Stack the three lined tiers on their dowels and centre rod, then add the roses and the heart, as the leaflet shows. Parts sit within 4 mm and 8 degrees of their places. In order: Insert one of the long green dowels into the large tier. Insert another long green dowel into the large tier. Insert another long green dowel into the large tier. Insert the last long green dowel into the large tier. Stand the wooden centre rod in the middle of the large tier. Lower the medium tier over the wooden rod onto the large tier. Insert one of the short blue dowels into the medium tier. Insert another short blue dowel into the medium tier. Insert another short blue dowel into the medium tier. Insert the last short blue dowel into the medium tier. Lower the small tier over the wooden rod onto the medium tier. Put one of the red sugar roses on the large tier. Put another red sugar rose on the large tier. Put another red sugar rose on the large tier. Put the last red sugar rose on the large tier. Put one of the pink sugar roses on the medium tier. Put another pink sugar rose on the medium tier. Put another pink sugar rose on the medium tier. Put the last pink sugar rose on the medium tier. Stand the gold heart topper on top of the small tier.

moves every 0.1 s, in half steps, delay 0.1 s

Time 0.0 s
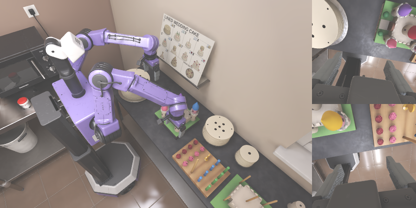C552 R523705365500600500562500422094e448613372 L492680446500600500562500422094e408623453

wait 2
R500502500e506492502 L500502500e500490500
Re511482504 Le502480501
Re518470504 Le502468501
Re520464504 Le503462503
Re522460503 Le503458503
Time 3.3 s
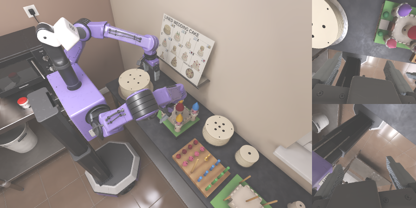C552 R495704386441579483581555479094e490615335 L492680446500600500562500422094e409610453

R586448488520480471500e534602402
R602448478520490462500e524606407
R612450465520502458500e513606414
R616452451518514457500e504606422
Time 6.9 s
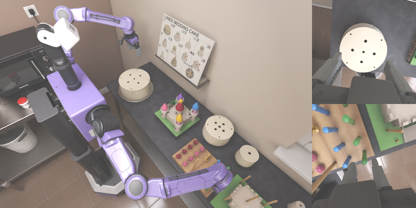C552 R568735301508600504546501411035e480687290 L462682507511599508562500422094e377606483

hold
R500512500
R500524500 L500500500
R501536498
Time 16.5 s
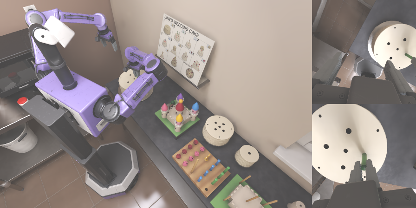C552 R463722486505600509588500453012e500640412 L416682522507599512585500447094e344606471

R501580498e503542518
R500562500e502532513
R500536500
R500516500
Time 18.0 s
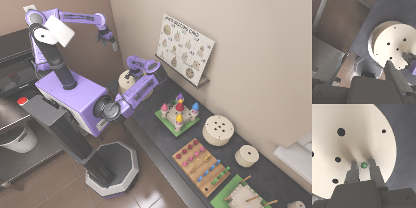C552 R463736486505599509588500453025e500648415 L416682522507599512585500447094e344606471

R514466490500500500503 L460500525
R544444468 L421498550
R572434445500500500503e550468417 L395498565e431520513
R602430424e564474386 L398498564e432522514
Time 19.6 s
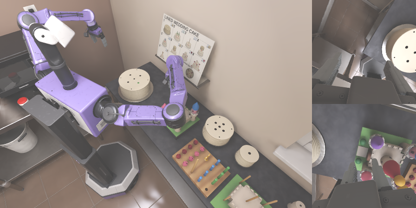C552 R530702439504599510589501454034e519652350 L395682535507599512585500447094e330610474

R614480373
R602496360
R589508352496500499500
R575520345
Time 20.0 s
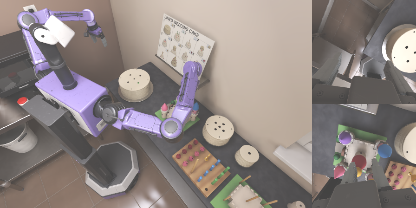C552 R549698418504599510589501455034e516662337 L395682535507599512585500447094e330610474

R563528342
R556534339
R550540338
R544544338
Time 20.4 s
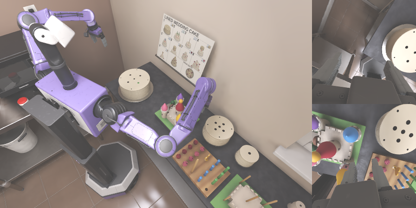C552 R561702392504599510589500455034e509677326 L395682535507599512585500447094e330610474

R538548336497498501500
R534550336e450548465
R532554336e455540471
R530556335e459528472
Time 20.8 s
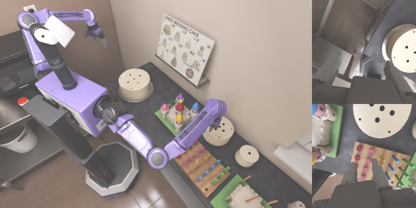C552 R568709365504599510590501456034e501689319 L395682535507599512585500447094e330610474

R529558337
R527560338
R524564340e482524496
R522568345e491516501
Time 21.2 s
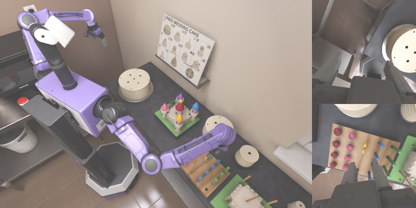C552 R574719338504599509590501456034e495694316 L395682535507599512585500447094e330610474

R519568357e498512506
R513562393
R507552431
R504534468
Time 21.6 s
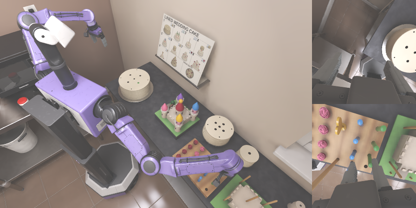C552 R577730314503599510590501456034e495696317 L395682535507599512585500447094e330610473

hold
hold
hold
hold
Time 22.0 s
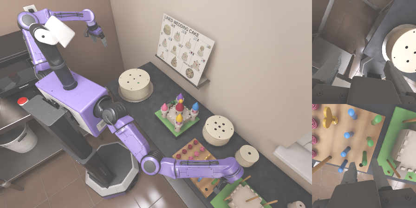C552 R578735310504600509590501456034e495697317 L395682535507599512585500447094e330610473

R499512496498500499500
R497524495
R496534494498498499500
R497536497
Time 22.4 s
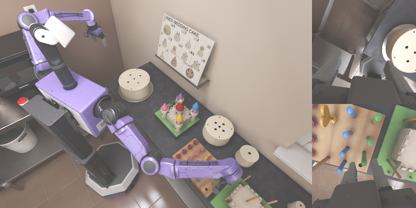C552 R578737309504600508590500456034e494697317 L395682535507599512585500447094e330610473

R499526497
hold
hold
R500500500500500500486
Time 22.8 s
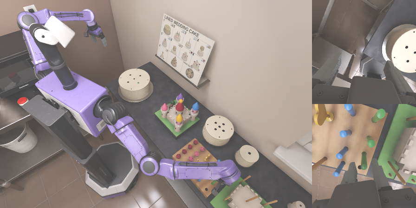C552 R577741309504600508590500457034e493699317 L395682535507599512585500447094e330610473

hold
hold
hold
R500500500498500499480
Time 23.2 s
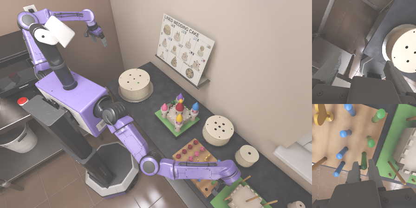C552 R577741309504600508590500457020e493699317 L395682535507599512585500447094e330610473

Re498508506
hold
hold
hold
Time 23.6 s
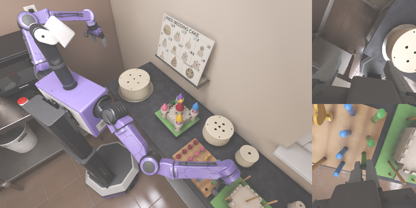C552 R577741309504600507590499456013e493700318 L395682535507599512585500447094e330610473

hold
R500480500
R499456502
R496412507
R489382515e505464485
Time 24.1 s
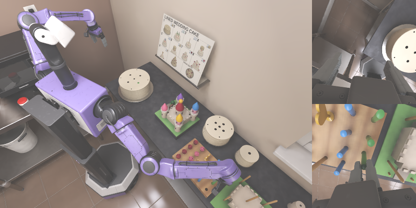C552 R577739309504600507590499456013e493699317 L395682535507599512585500447094e330610473

R471364537e490452467
R455366561502502501500e472434449
R435388591e456436442
R420412613
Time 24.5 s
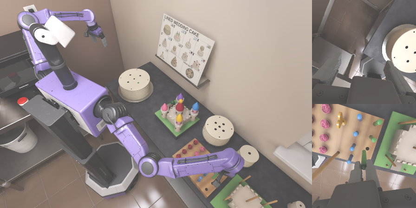C552 R574718314505600506590498456013e492691312 L395682535507599512585500447094e330610473

R409440626
R404458635501500503500
R402476636
R399486638e478478484
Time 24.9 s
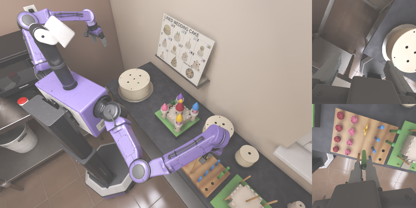C552 R560705334506600506590498456013e484683304 L395682535507599512585500447094e330610473

R399494638
R399498638
R399500638501502503500
R399500638e529474509
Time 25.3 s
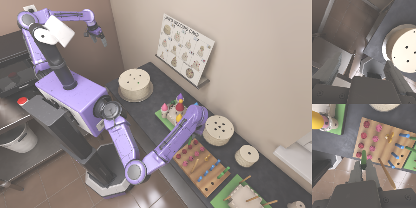C552 R543703357505600506590498456013e481679302 L395682535507599512585500447094e330609474

R399500638e544474518
R399500638e561472532
R398500640e579474548
R398498640e592474565
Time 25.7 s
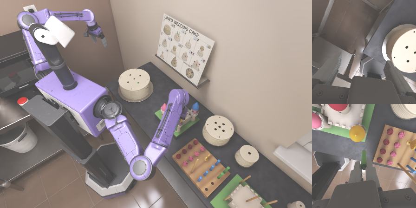C552 R526703380505600506589498455013e488674305 L395682535507599512585500447094e330610473

R399496638
R399494638502502501500
R397494637
R397496637
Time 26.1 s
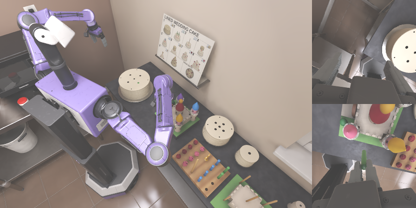C552 R509703403505600506589498455013e504669318 L395682535507599512585500447094e330610473

R397496637
R399496638
R398496640501502503500
R398496640e520468693
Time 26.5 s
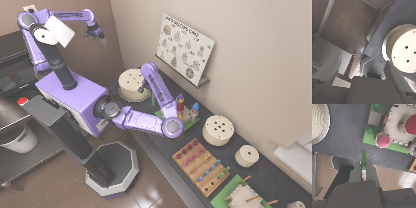C552 R491702426505600506589498454013e519663346 L395682535507599512585500447094e330610473

R397498639e501476687
R397500637e480482680
R397502637e461484672
R397504637e443482664
